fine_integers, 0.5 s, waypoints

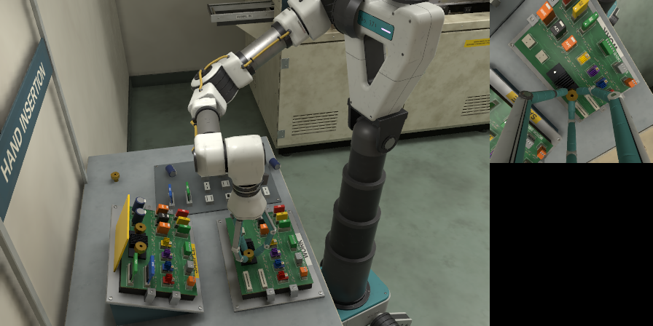R 433 106 64, -2 0 -100, -10 100 0, 20, tips 0 -15 199, 15 9 200, -14 9 199. Base. Camera 757 748 892, -35 -71 -61, -89 45 -1
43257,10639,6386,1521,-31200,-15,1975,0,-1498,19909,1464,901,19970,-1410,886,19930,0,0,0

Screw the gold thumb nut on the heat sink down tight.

43257,10639,6386,1431,-31200,-13,2892,0,-2066,19937,1792,1103,19994,-1867,1153,19975,-24,38,3
